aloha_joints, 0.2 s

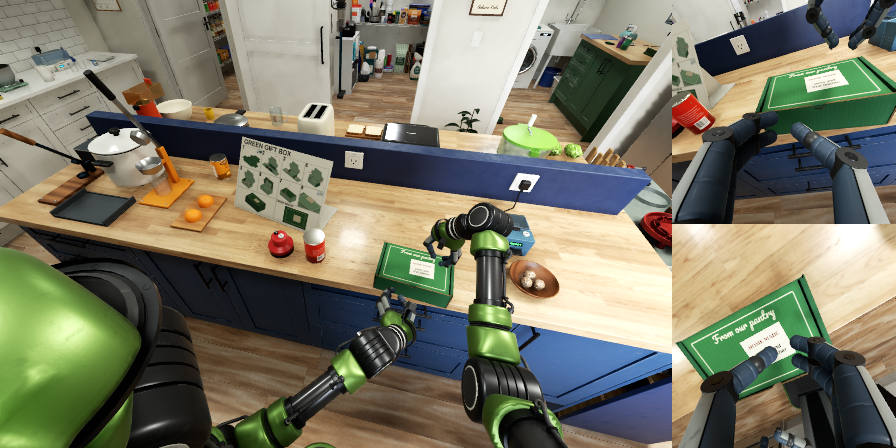R joints -12 38 74 33 -86 120, 709 -30 1055, 13 -2 -99, -26 -97 -2, 14, tips 0 -16 146, 12 15 147, -12 15 147. L joints -33 -12 116 -8 -43 96, 544 52 1022, 90 26 -34, 14 -93 -34, 14, tips 0 16 146, 12 -15 146, -12 -15 146. Torso joints 709. Base. Head 25 45. Camera 108 35 1718, 64 30 -71, 42 -91 0
[-0.577, -0.215, 2.032, -0.142, -0.757, 1.677, 0.11, 0.000, 0.016, 0.146, 0.012, -0.015, 0.146, -0.012, -0.015, 0.146, -0.214, 0.668, 1.297, 0.572, -1.500, 2.094, 0.11, 0.000, -0.016, 0.146, 0.012, 0.015, 0.147, -0.012, 0.015, 0.147, 0.709, 0.000, 0.000, 0.000, 0.436, 0.784]

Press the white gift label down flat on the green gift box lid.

[-0.578, -0.215, 2.032, -0.142, -0.757, 1.678, 0.11, 0.000, 0.016, 0.145, 0.012, -0.015, 0.147, -0.012, -0.015, 0.146, -0.208, 0.671, 1.305, 0.576, -1.499, 2.088, 0.11, 0.000, -0.016, 0.146, 0.012, 0.015, 0.147, -0.012, 0.015, 0.146, 0.709, 0.000, 0.000, 0.000, 0.434, 0.785]
